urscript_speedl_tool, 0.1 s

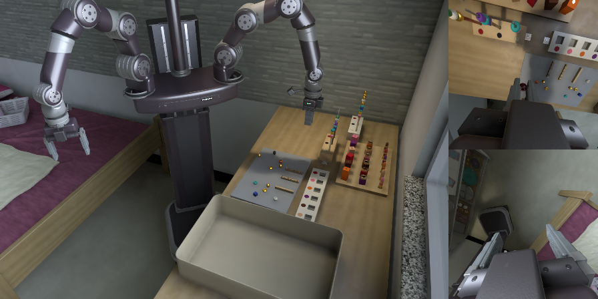R -556 651 901, 0 100 0, -97 0 -26, 94. L 331 748 1207, 0 100 0, -42 0 -91, 15. Base. Camera 951, -3 59 81, 100 4 0

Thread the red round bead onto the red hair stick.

speedl(in_tool([0.000, 0.000, 0.000, 0.00, 0.00, 0.00]), a=5) # right
rq_move(0) # right
speedl(in_tool([0.119, -0.184, -0.075, 0.00, 0.00, 0.00]), a=5) # left
rq_move(255) # left
set_base([0.000, 0.000, 0.00])
